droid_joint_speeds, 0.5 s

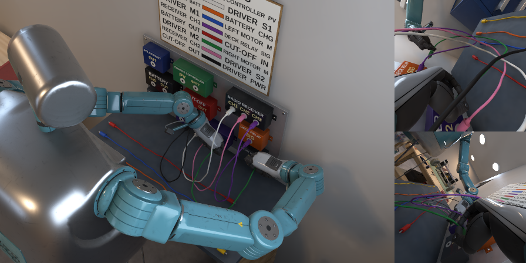R joints 50 44 -53 56 133 -75 -116, 503 -246 158, 24 50 -83, -15 86 48, 0, tips 17 36 107, 19 53 108, 6 44 67. L joints 55 -1 -65 50 68 -47 -61, 532 -75 78, 30 -1 -95, 1 100 0, 0, tips 19 -36 106, 20 -53 108, 7 -44 65. Torso joints 452. Base. Camera -295 -671 1308, 52 42 -74, 64 -77 0

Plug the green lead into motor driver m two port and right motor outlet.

[-0.01, 0.01, 0.00, 0.02, 0.00, 0.01, 0.00, 1.00, 0.000, 0.000, 0.000, 0.000, 0.000, 0.000, 0.000, 0.000, 0.000, -0.03, 0.05, -0.03, 0.15, -0.08, -0.01, 0.13, 1.00, 0.000, 0.000, 0.000, 0.000, 0.000, 0.000, 0.000, 0.000, 0.000, 0.000, 0.000, 0.000, 0.000]
